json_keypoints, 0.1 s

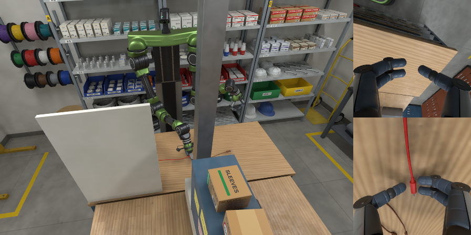R 603 75 5, -4 12 -99, -98 -19 2, 21, tips 0 -20 130, 12 18 130, -12 18 130. L 304 522 151, 22 4 -97, -17 98 0, 22, tips 0 20 130, 12 -19 131, -12 -19 130. Base. Camera 1507 -108 1113, -78 8 -63, 13 99 -3
{"right": {"points": [607.8, 60.4, 124.2, 622.7, 78.7, 4.8, 582.6, 70.8, 5.5], "thumb": [0.0, -19.8, 129.7], "index": [11.5, 18.2, 130.1], "middle": [-11.5, 18.2, 130.3]}, "left": {"points": [277.4, 517.0, 268.4, 300.2, 542.2, 151.5, 307.5, 501.2, 151.5], "thumb": [0.0, 19.7, 129.6], "index": [11.5, -18.8, 130.8], "middle": [-11.5, -19.1, 130.3]}, "base": [0.0, 0.0, 0.000]}

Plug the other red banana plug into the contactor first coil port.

{"right": {"points": [607.3, 60.4, 116.4, 622.5, 78.8, -3.0, 582.2, 70.8, -2.3], "thumb": [0.0, -19.5, 129.3], "index": [11.5, 17.5, 130.4], "middle": [-11.5, 17.5, 130.6]}, "left": {"points": [277.4, 516.9, 268.4, 300.2, 542.1, 151.5, 307.5, 501.2, 151.5], "thumb": [0.0, 19.5, 129.5], "index": [11.5, -19.5, 130.3], "middle": [-11.5, -19.8, 130.2]}}
